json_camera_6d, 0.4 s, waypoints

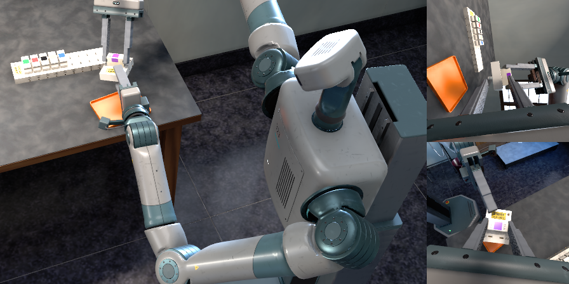R -271 -233 1876, -9 97 23, -98 -13 16, 49. L -259 -177 1862, -32 -63 71, -1 -75 -66, 51. Camera 1525, 10 -63 -77
{"right": {"position": [-0.271, -0.233, 1.876], "rotation": [-0.183, 0.207, -0.961, -0.979, -0.126, 0.160], "gripper": 0.049}, "left": {"position": [-0.259, -0.177, 1.862], "rotation": [-0.947, 0.218, -0.236, -0.007, -0.749, -0.662], "gripper": 0.051}}

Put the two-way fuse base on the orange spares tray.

{"right": {"position": [-0.270, -0.225, 1.883], "rotation": [-0.241, 0.206, -0.948, -0.959, -0.199, 0.201], "gripper": 0.040}, "left": {"position": [-0.242, -0.098, 1.772], "rotation": [-0.945, 0.306, -0.115, -0.150, -0.718, -0.680], "gripper": 0.051}}
